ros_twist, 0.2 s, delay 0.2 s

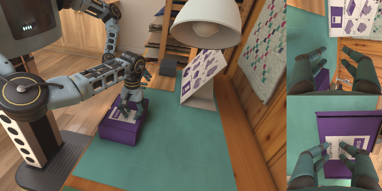R 478 -23 798, 3 0 -100, -100 2 -3, 24, tips 18 -20 131, 19 20 131, -19 21 132, -19 -20 132. L 486 211 813, 94 -2 -34, 34 -1 94, 37, tips 19 27 131, 19 -27 131, -19 -27 131, -19 27 131. Base. Camera 601 -494 1246, -14 79 -59, 97 22 7

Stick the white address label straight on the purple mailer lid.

right_twist: {linear: {x: -0.003, y: 0.000, z: -0.040}, angular: {x: 0.00, y: 0.00, z: 0.00}}
right_gripper: {position: 0.022}
right_thumb: {thumb_x: 0.000, thumb_y: 0.000, thumb_z: 0.000}
right_index: {index_x: 0.000, index_y: 0.000, index_z: 0.000}
right_middle: {middle_x: 0.000, middle_y: 0.000, middle_z: 0.000}
right_ring: {ring_x: 0.000, ring_y: 0.000, ring_z: 0.000}
left_twist: {linear: {x: -0.002, y: -0.002, z: 0.001}, angular: {x: 0.00, y: 0.00, z: 0.00}}
left_gripper: {position: 0.037}
left_thumb: {thumb_x: 0.000, thumb_y: 0.000, thumb_z: 0.000}
left_index: {index_x: 0.000, index_y: 0.000, index_z: 0.000}
left_middle: {middle_x: 0.000, middle_y: 0.000, middle_z: 0.000}
left_ring: {ring_x: 0.000, ring_y: 0.000, ring_z: 0.000}
cmd_vel: {linear: {x: 0.000, y: 0.000}, angular: {z: 0.00}}
